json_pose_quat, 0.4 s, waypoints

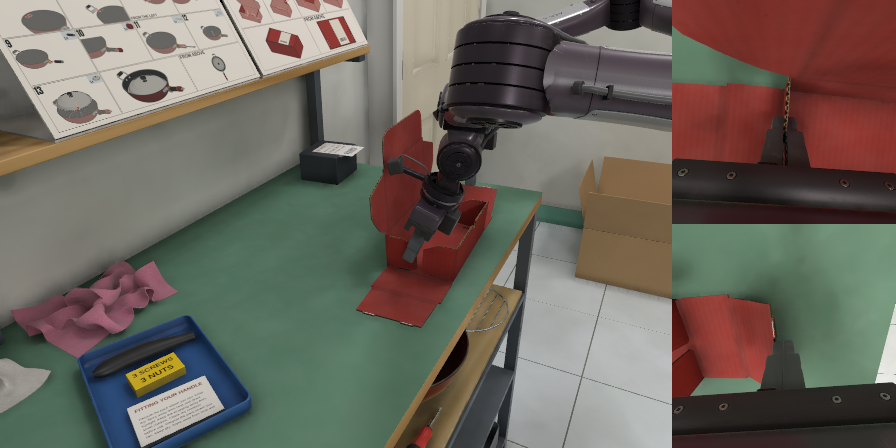R 549 -244 50, -1 12 -99, 5 -99 -12, 0. L 539 106 40, 37 3 -93, 7 -100 0, 2. Base. Camera 207 863 512, 49 -75 -44, -85 -52 -5
{"right": {"position": [0.549, -0.244, 0.050], "rotation": [0.061, -0.998, -0.027, 0.002], "gripper": 0.000}, "left": {"position": [0.539, 0.106, 0.040], "rotation": [0.008, -0.982, -0.036, -0.187], "gripper": 0.002}, "base": [0.000, 0.000, 0.000]}

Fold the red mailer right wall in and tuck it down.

{"right": {"position": [0.553, -0.268, 0.016], "rotation": [0.052, -0.998, -0.032, 0.001], "gripper": 0.005}, "left": {"position": [0.538, 0.105, 0.035], "rotation": [0.005, -0.984, -0.030, -0.178], "gripper": 0.000}, "base": [0.000, 0.000, 0.001]}
